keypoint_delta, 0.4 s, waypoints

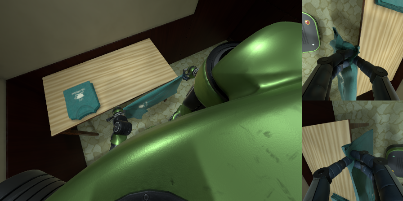R 281 722 507, -20 91 36, 42 41 -81, 0, tips 0 -8 144, 12 4 146, -12 5 146. L -223 723 196, -20 91 36, -42 -41 81, 0, tips 0 4 146, 12 -7 148, -12 -9 147. Base. Camera 975, 0 93 36, 100 0 0

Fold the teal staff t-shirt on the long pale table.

R500517500t500526484i500480488m500479488 L500518500500500500500500500t500469480i500526486m500524487 B501500500
